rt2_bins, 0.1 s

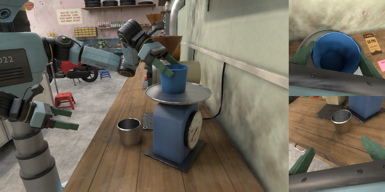R 340 117 159, 15 86 -50, 99 -17 0, 110. L 566 413 317, 75 28 -60, 35 -94 0, 94. Camera 933 -47 442, -71 62 -35, 67 74 -4

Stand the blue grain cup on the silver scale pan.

0 128 128 128 128 128 128 0 128 128 128 128 128 128 102
